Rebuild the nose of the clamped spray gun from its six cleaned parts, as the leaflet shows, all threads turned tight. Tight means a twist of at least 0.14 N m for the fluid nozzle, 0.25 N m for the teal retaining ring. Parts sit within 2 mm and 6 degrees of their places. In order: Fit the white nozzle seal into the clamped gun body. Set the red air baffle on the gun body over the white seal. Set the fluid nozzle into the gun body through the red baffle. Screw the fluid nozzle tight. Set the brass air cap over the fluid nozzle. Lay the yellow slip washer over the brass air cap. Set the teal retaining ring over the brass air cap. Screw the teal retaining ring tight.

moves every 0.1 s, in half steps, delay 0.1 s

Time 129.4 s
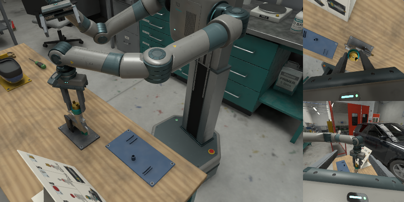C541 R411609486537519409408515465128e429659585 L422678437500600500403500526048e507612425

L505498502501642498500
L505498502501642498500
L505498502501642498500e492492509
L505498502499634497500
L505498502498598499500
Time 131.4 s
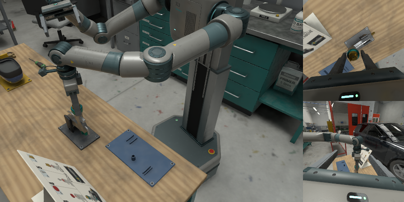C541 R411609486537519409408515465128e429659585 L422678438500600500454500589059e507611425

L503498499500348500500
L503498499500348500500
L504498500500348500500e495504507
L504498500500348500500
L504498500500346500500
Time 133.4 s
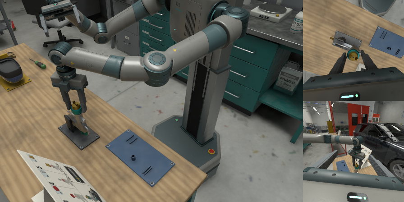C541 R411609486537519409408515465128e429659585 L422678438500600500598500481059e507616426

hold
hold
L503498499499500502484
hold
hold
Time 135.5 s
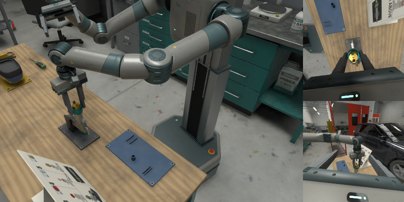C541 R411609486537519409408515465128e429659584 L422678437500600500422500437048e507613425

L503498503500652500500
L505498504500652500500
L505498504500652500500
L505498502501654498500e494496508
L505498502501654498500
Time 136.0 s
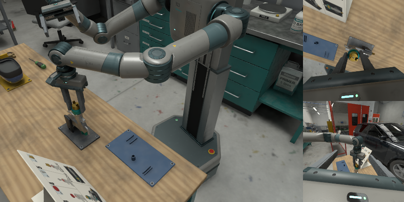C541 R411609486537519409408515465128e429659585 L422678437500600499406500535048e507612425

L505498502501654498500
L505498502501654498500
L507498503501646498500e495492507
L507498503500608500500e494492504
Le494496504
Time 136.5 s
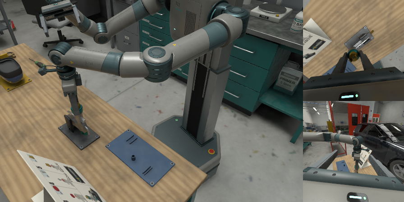C541 R411609486537519409408515465128e429659585 L422678437500600500481500598048e507611425

hold
hold
hold
hold
L508498501499500497511
hold
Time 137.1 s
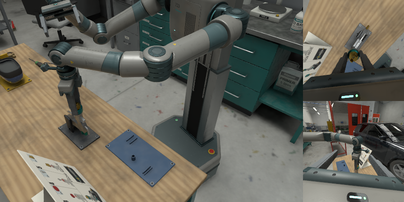C541 R411609486537519409408515465128e428659584 L422678437499600500499500600048e508610424

L506498501
L503498499500500500500
L503500499500492500500
L503500499500454500500
L504498500500408500500
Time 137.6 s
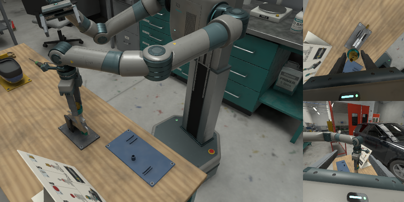C541 R411609486537519409408515465128e428659584 L422678438500600500499500600059e507610425

L504498500499374502500
L504498500499356502500e496502505
L504498500499350502500
L503496499500348500500
L504496500500348500500
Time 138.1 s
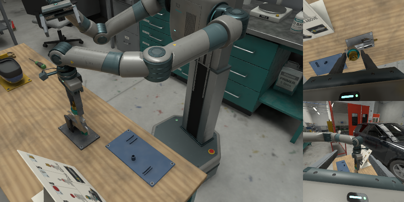C541 R411609486537519409408515465128e428660584 L422678438500600499430500571059e507611425

L504498500500348500500
L504498502499348502500e495504507
L504498500499348502500
L504498500499348502500
L504498500500348500500
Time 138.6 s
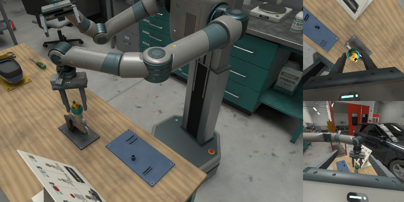C541 R411609486537519409408515465128e428659584 L422678438500600500403500476059e507612425

L504498500500348500500
L502498501500348500500e493508512
L503498499500348500500
L503498499500348500500e497502507
L504498500499348502500
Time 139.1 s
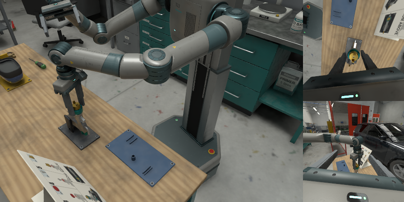C541 R411609486537519409408515465128e428659584 L422678438501600500471500404059e507613426

L504498500499348502500
L504498500499348502500
L504498500502346501500e495508507
L504498500502346501500
L503498499500354500500
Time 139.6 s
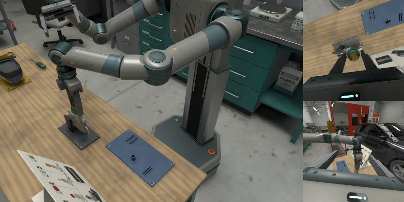C541 R411609486537519409408515465128e428660584 L422678438500600500568500426059e507615425

L504498500500394500500
L504498502
hold
L502498501499492502500
hold
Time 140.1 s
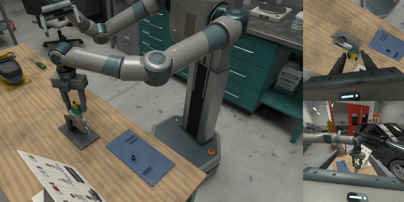C541 R411609486537519409408515465128e428659584 L422678438500600500599500484059e507616426

L504498500500498500494
L504498500500500500500
hold
L503498499500500500494
hold
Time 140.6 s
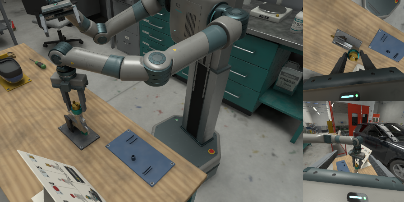C541 R411609486537519409408515465128e428659584 L422678438500600500599500485053e507616426

L504498500500500500494
hold
hold
L504498500500508500500
L504498500500544500500
L504498500500584500500e496492505
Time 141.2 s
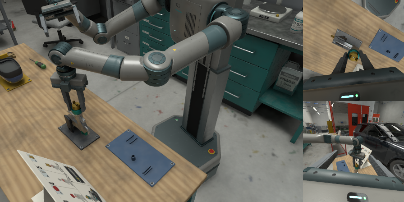C541 R411609486537519409408515465128e428659584 L422678438500600500599500485047e507616426

L504498500500618500500
L504498500500634500500
L504498500500640500500
L504498500500642500500e493494506
L504498500500642500500
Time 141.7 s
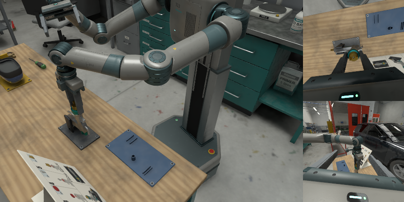C541 R411609486537519409408515465128e428659584 L422678438500600500564500424047e507615425

L504498500500642500500
L504498500500642500500e493494506
L504498502500642500500
L504498502501642498500
L504498502500642500500e490494509
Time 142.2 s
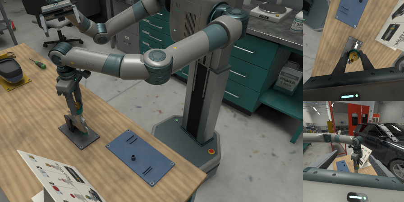C541 R411609486537519409408515465128e428659584 L422678437500600500474500403047e507613425

L504498502500642500500
L504498502500642500500
L504498502500642500500
L504498502500642500500e492496508
L505498502500642500500
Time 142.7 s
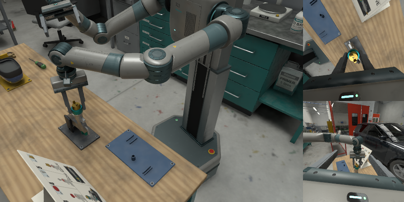C541 R411609486537519409408515465128e428659584 L422678437500600500406500466047e507612425

L505498502500640500500
L505498502500622500500
L505498502500604500500e493492506
L505498502498588499500
L505498502498582499500
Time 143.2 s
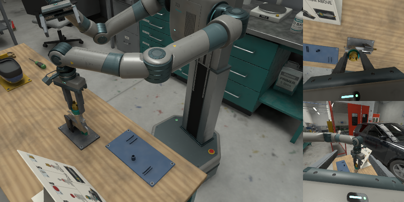C541 R411609486537519409408515465128e428659584 L422678437500600500414500551047e507612425

L505498502498578499500
L505498502501574498500
L505498502501554498500
hold
hold
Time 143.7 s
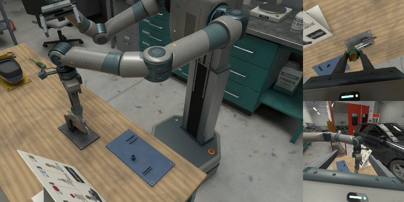C541 R411609486537519409408515465128e428660584 L422678437500600500450500587048e507611425

hold
hold
hold
L506498501500504500540
L506498501500504500540
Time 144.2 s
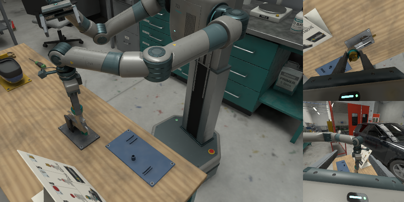C541 R411609486537519409408515465128e428660584 L422678437500600500454500589053e507611425

L504498500500504500522
hold
L504492500
L504480500
L504456500
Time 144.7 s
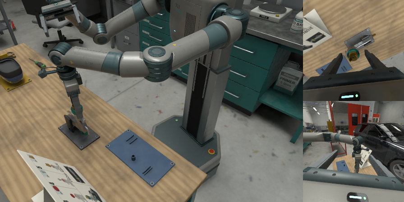C541 R411609486537519409408515465128e428660584 L422678438500600500456500590090e507611425

L504428500
L506398501
L514376504e498434504
L524372506e506428496
L531384509
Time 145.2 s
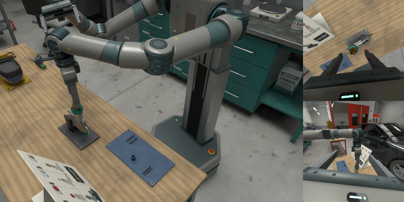C541 R411609486537519409408515465128e428660584 L423662438500600500456500590090e507604425

L535406511
L529434508
L522458505
hold
hold
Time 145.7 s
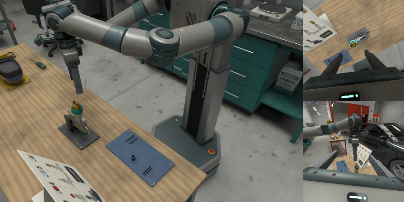C541 R411609486537519409408515465128e429659584 L428646439500600500456500590090e510594422

hold
hold
hold
hold
hold
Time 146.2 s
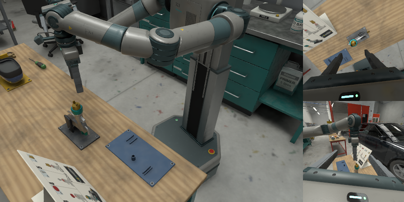C541 R411609486537519409408515465128e429659584 L428646440500600500456500590090e511593422

hold
hold
hold
hold
hold
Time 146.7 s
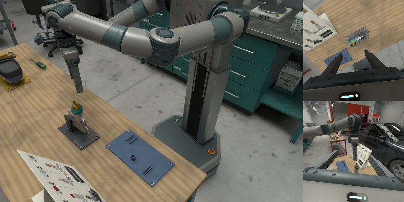C541 R411609486537519409408515465128e429659584 L428646440500600500456500590090e511593422

done
